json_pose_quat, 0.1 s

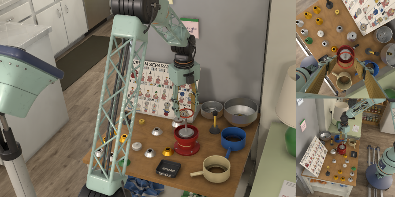R 637 -347 974, 0 0 -100, 38 -93 0, 75. Base. Camera -825 -172 1992, 84 0 -54, -6 -100 -8
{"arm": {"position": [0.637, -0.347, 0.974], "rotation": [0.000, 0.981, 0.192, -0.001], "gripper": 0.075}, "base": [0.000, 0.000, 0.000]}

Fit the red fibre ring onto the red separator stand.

{"arm": {"position": [0.637, -0.347, 0.965], "gripper": 0.069}}
